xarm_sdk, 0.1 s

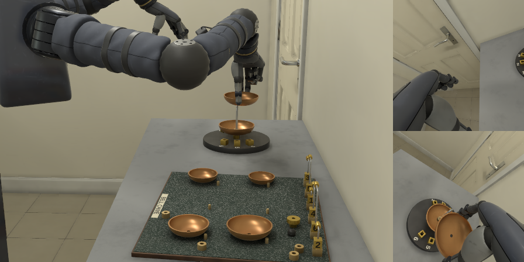R 531 -240 158, 1 0 -100, 65 76 0, 84, tips 15 -1 125, 24 100 126, 7 97 125, -10 43 56, -22 42 51. L 484 105 247, 0 0 -100, -100 0 0, 96, tips 15 12 123, 21 -106 124, 4 -106 125, -13 -107 122, -28 -104 102. Base. Camera -248 -1460 491, 45 85 -29, 88 -47 0
right.set_servo_cartesian([531.4, -239.9, 157.5, 179.8, 0.3, 139.1])
right.set_gripper_position(746)
right.move_thumb(14.8, -0.8, 124.8)
right.move_index(23.9, 99.7, 125.8)
right.move_middle(6.6, 97.2, 125.4)
right.move_ring(-9.9, 43.0, 55.6)
right.move_little(-21.7, 41.7, 50.8)
left.set_servo_cartesian([484.3, 104.7, 247.2, 179.9, 0.0, -89.9])
left.set_gripper_position(850)
left.move_thumb(15.1, 12.0, 123.1)
left.move_index(21.1, -105.7, 124.2)
left.move_middle(4.0, -106.2, 125.3)
left.move_ring(-12.5, -106.9, 121.6)
left.move_little(-28.1, -104.4, 102.2)
base.move(0.0, 0.0, 0.0)

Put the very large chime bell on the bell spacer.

right.set_servo_cartesian([548.7, -201.4, 159.3, 179.7, 0.3, 139.2])
right.set_gripper_position(613)
right.move_thumb(14.9, 9.8, 125.5)
right.move_index(23.8, 95.3, 126.5)
right.move_middle(6.7, 91.6, 125.5)
right.move_ring(-10.0, 43.3, 55.4)
right.move_little(-21.0, 40.8, 51.5)
left.set_servo_cartesian([484.2, 104.8, 247.2, 179.9, 0.0, -90.0])
